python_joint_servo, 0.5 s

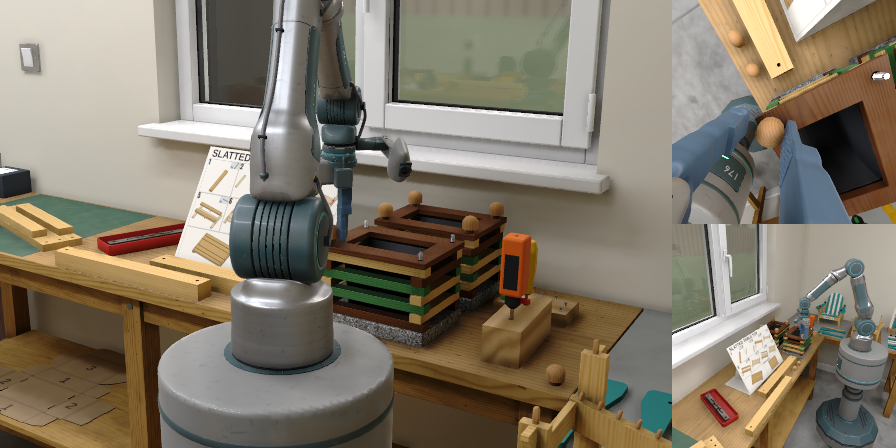R joints -2 15 121 0 44 155, 462 16 186, -1 0 -100, 46 -89 -1, 43. Torso joints 133. Base. Camera -1107 -351 647, 94 22 -27, 23 -97 0
arm.servo_j([-0.035, 0.266, 2.118, 0.006, 0.762, 2.698])
arm.gripper.move(0.043)
torso.move(0.133)
base.move(0.000, 0.000, 0.000)

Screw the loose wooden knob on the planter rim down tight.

arm.servo_j([-0.055, 0.286, 2.081, -0.001, 0.778, 1.953])
